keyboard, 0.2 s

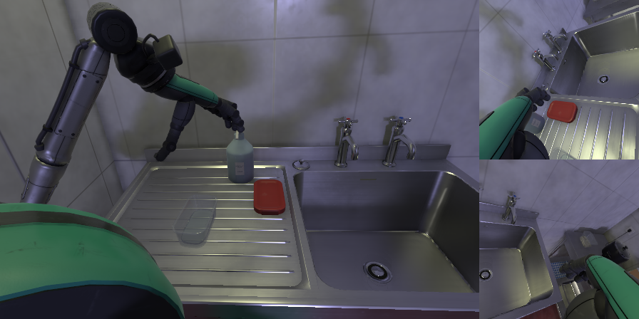R 401 63 305, 0 100 0, 74 0 67, 96, tips 15 -12 123, 21 106 124, 4 106 125, -13 107 122, -28 104 102. L -71 194 416, 0 100 0, -74 0 -67, 96, tips 15 36 107, 21 -129 108, 4 -130 109, -13 -127 107, -30 -122 87. Camera 507, -2 47 88, 100 4 0

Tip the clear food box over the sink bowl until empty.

L> f2 e1 thumb 0 -3 3 index 0 5 4 middle 0 4 5 ring 0 7 7 little 2 4 5
